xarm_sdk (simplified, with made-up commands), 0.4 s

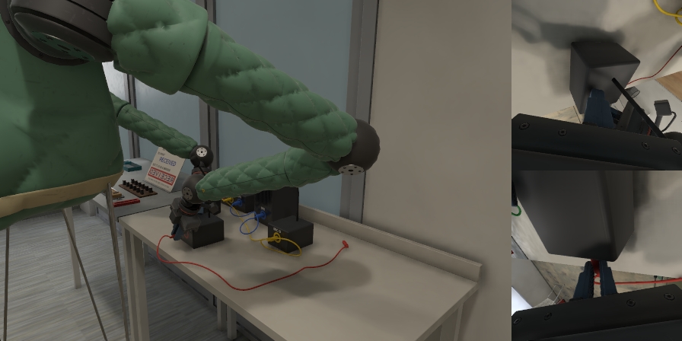R 444 233 47, -8 53 -85, -5 -85 -52, 10. L 557 268 92, -37 -48 -80, -5 -85 53, 0. Base. Camera -88 -784 539, 63 74 -24, 76 -65 0
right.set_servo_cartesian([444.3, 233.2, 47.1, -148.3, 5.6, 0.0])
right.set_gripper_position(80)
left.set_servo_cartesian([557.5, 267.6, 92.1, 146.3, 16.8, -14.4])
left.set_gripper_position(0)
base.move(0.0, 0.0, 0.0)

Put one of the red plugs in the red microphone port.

right.set_servo_cartesian([447.8, 233.8, 46.3, -148.3, 5.6, 0.0])
right.set_gripper_position(2)
left.set_servo_cartesian([555.2, 267.5, 80.7, 147.0, 16.9, -14.2])
base.move(0.0, -0.1, 0.0)
